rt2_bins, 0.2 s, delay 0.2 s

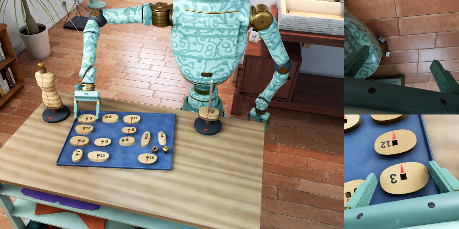R 450 -567 870, 64 1 -77, 1 -100 0, 93. L 12 358 462, 0 0 -100, 47 88 0, 110. Base. Camera 1570 -85 1862, -76 -5 -65, -7 100 0

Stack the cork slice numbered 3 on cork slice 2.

0 128 128 128 128 128 126 67 128 128 128 128 128 128 0 128 128 128
